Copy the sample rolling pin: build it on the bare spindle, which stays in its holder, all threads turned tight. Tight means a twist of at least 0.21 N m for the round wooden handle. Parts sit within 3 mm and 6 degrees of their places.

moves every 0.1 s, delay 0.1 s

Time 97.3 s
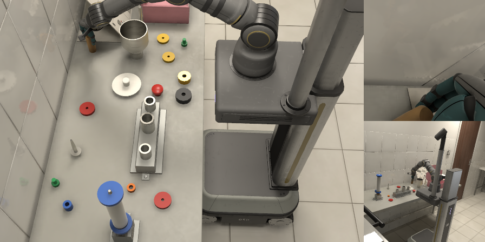C557 R419788523500600500438500579026t513517605i518556606m504555606e501699488

Ri500499499m500494499
Rt500504499i500496499m500499499
Rt500511498i500492498m500499499
Rt501516497i500490498m500498499
R500494500m500497499
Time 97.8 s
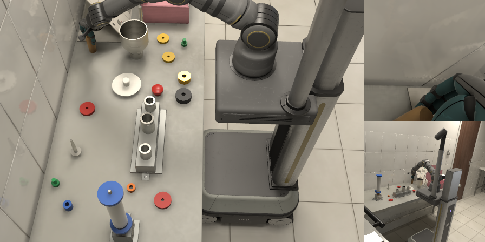C557 R419788523500600500438500579024t512518605i518555606m503554605e501699488

R501485499
R502474496i499490497m500496499
R505467492
R508460484
R514455476t502514497i499489497e521465484
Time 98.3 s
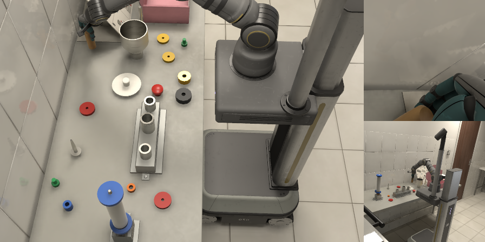C557 R420779521500600500438500579024t512518605i518555606m503553605e505692487

R520450473
R526447478t502515496
R531446489t502516496i499488496m501496498
R534447501t502517496i499487496
R533454509
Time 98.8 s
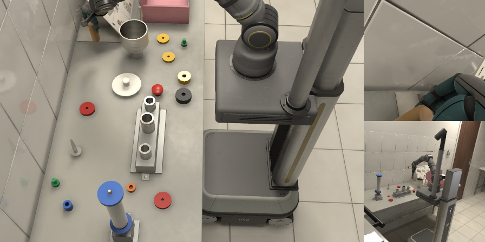C557 R430759514499600500438500579023t513518605i518555606m504553605e518676482

R528463511
R520475509
R511486506
hold
hold
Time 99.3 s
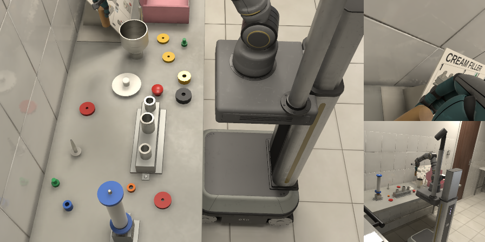C557 R438749517500600500438500579023t513518605i518555606m504553605e527670483

hold
hold
B499505500
B498513500
B497523500
B496532500
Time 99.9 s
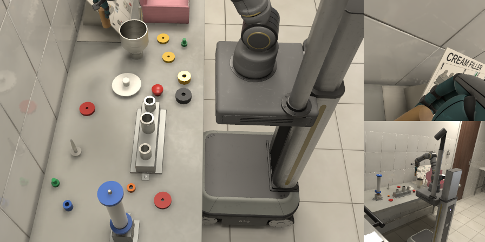C557 R439749513500600500438500579023t513518605i518555606m504553605e527670479

B495541500
B494549500
B493556500
B492562500
B492567499
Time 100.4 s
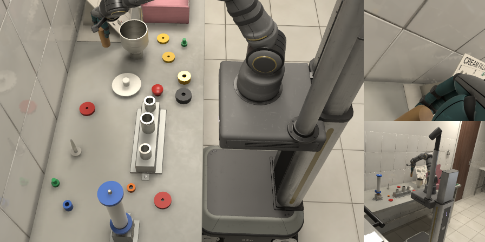C557 R441749487500600500438500579023t513518605i518555606m504553605e530670453

B491570499
B491573500
B490574500
B491574500
B491573499
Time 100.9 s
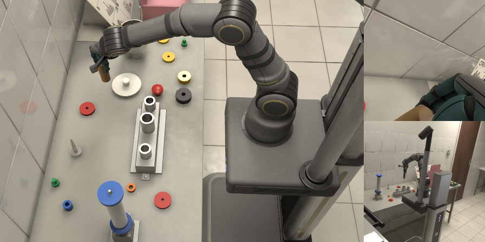C557 R444749450500600500438500579023t513518605i518555606m504553605e533670416

B491570500
B491566500
B492560500
B493554499
B494547500
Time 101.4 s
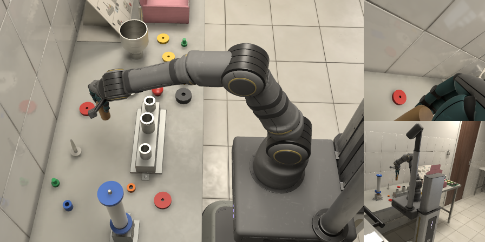C557 R447749417500600500439500579023t513518605i518555606m504553605e536670384

B495539500
B497530500
Rt503517496m500496499 B498521500
B499511500
hold
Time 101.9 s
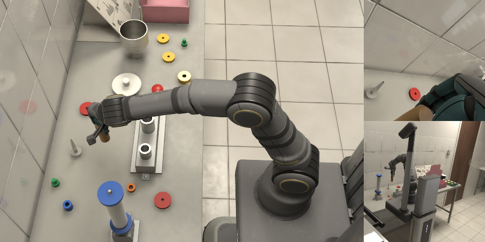C557 R448749403500600500439500579023t513518605i518555606m504553605e537670370

hold
hold
hold
hold
hold
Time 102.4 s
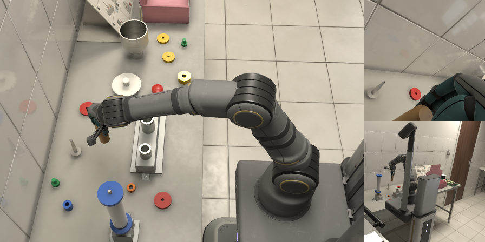C557 R448749404500600500439500579023t514518605i518555606m504553605e537670370

R500499500
R501496499501497502500
R501492498503494505500
R502486497505489509500
R503481495506486512500
R504478494507483514500
R504477493507482515500
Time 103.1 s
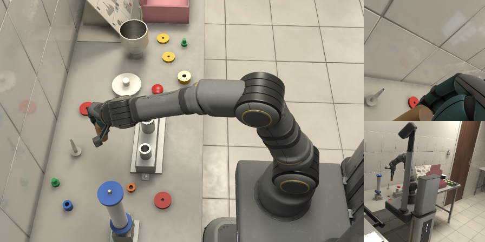C557 R449744403490599505430490571023t514518605i518555606m504553605e544666368

R504474492506481515500t501517496
R504471492505481515500
R505466490503480515500
R504463490502480514500
R503466491501483512500
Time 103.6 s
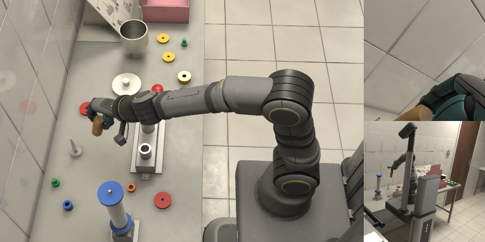C557 R450731399466594506418467547023t513518605i518555606m504553605e557662366

R503472493501487508500
R502477494501490505500
R502479494500491503500e512498499
R502478495500490503500e512500499
R503471492501487504500e516504498
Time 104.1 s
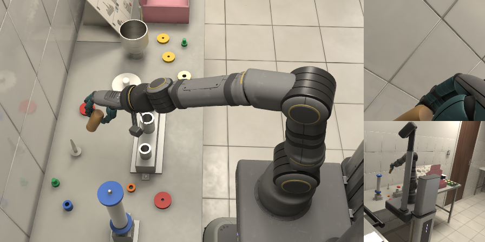C557 R450722396457590501415459534023t513518605i518555606m504553605e562661366

R505460487502482505500e518501497
R505457480504479503500
R506461475504477500500
R507472469505477496500
R508483465505477493500
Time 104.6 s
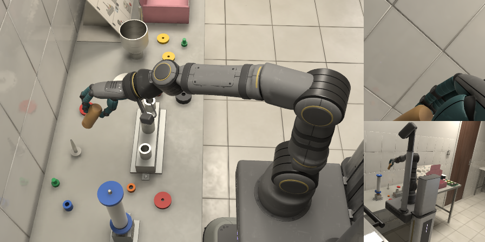C557 R452707389455589493411455510023t513518605i518555606m504553605e569661365

R509493462505478490500
R509500459505479488500t500517496
R509505457505480486500
R508508457506480485500
R508509457507481485500
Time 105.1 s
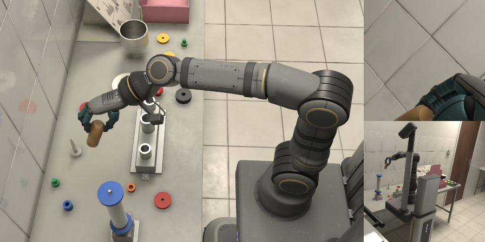C557 R457705373471595489407469480023t512518605i518555606m504553605e568661364

R508509457508481485500
R508508457508482486500
R508508458509483486500
R507507465508486488500
R505506472507487491500
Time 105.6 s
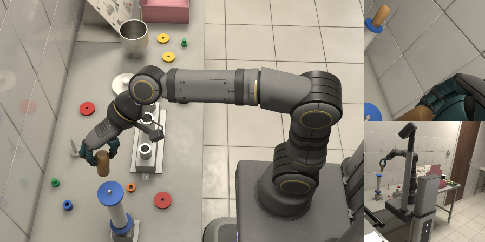C557 R461709356493600496411492454023t512518605i518555606m504553605e563661364

R503504483504479495500
R501502491502467497500
R500500497500457499500
R499500500500451500500
R499500500499450500500
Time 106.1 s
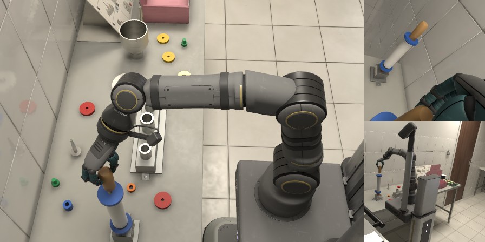C557 R462711350500600500435501424023t512519605i518555606m504553605e553663365

R500500501499451500500t502517496
R500500501499463500500
hold
hold
hold
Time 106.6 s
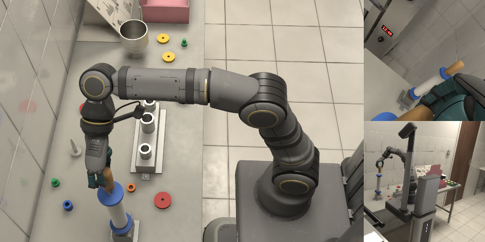C557 R462711350500600500483500401023t512518605i518555606m504553605e541668368

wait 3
R500500499
R500502497
R500503495
R500504495
R500505497
